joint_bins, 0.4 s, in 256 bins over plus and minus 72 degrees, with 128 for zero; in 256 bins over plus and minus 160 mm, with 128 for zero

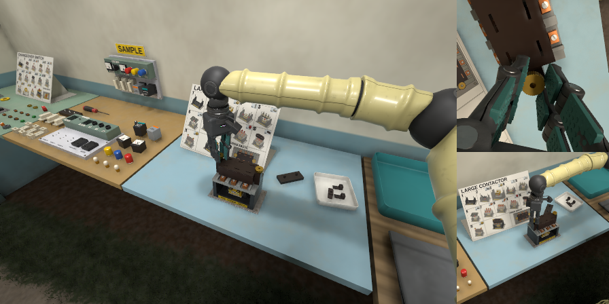R joints 105 9 88 95 -75 -89 -140, 639 210 167, 0 -1 -100, -72 70 0, 21. Torso joints 567. Base. Camera 133 25 580, 76 23 -60, 29 -96 0

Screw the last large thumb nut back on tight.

128 128 127 128 128 129 128 37 128 128 128 128
